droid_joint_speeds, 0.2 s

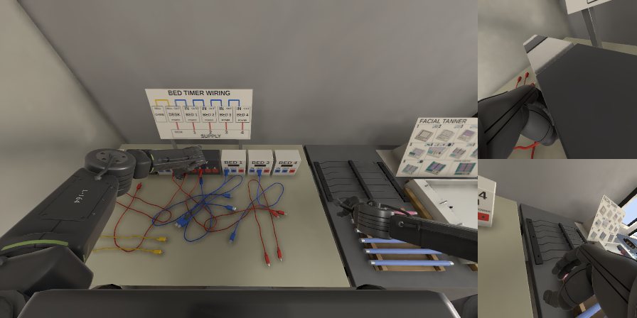R joints 78 87 -124 131 12 -65 124, 358 -380 133, 10 10 -99, 71 -71 0, 27, tips 13 19 104, 17 59 105, 3 59 105, -11 59 102, -23 62 91. L joints 71 23 -115 60 56 -75 145, 583 270 46, 14 -1 -99, -6 -100 0, 8, tips 13 -29 104, 18 -49 106, 3 -49 106, -11 -44 102, -23 -44 92. Torso joints 840. Base. Head 0 50. Camera 129 -1 705, 64 0 -77, 0 -100 0

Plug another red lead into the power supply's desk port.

[0.00, 0.00, 0.00, -0.01, 0.01, 0.00, 0.00, 0.66, 0.000, 0.000, 0.000, 0.000, 0.000, 0.000, 0.000, 0.000, 0.000, 0.000, 0.000, 0.000, 0.000, 0.000, 0.000, -0.03, -0.08, 0.03, -0.19, 0.03, 0.04, -0.10, 1.00, 0.000, -0.005, -0.005, 0.000, 0.000, 0.000, 0.000, 0.000, 0.000, 0.000, 0.000, 0.000, 0.000, 0.005, 0.000, 0.000, 0.000, 0.000, 0.00, 0.00, 0.00]
